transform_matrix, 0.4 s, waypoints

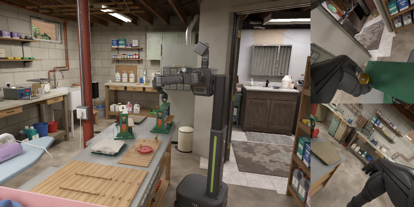R 543 -438 387, 14 13 -98, 93 32 17, 80, tips 13 -7 104, 17 86 105, 3 85 105, -11 86 102, -23 85 87. L 478 -85 240, 0 0 -100, 43 90 0, 15, tips 15 -22 104, 12 -61 105, 6 -37 53, -8 -36 47, -18 -35 43. Base. Camera -488 1894 667, 47 -86 -20, -88 -48 2
right matrix: -0.338 0.931 0.137 0.543 0.938 0.321 0.130 -0.438 0.077 0.173 -0.982 0.387; gripper: 0.080; thumb: 0.013 -0.007 0.104; index: 0.017 0.086 0.105; middle: 0.003 0.085 0.105; ring: -0.011 0.086 0.102; little: -0.023 0.085 0.087
left matrix: -0.902 0.432 0.001 0.478 0.432 0.902 -0.002 -0.085 -0.002 -0.001 -1.000 0.240; gripper: 0.015; thumb: 0.015 -0.022 0.104; index: 0.012 -0.061 0.105; middle: 0.006 -0.037 0.053; ring: -0.008 -0.036 0.047; little: -0.018 -0.035 0.043
base: 0.000 0.000 0.000

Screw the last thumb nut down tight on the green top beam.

right matrix: -0.338 0.931 0.137 0.543 0.938 0.321 0.131 -0.438 0.078 0.173 -0.982 0.387; gripper: 0.081; thumb: 0.013 -0.008 0.104; middle: 0.003 0.086 0.105; ring: -0.011 0.087 0.102
left matrix: -0.902 0.432 -0.001 0.478 0.432 0.902 -0.002 -0.085 0.000 -0.002 -1.000 0.240; gripper: 0.025; thumb: 0.013 -0.014 0.104; index: 0.013 -0.065 0.105; middle: 0.006 -0.036 0.060; ring: -0.008 -0.034 0.052; little: -0.018 -0.034 0.047
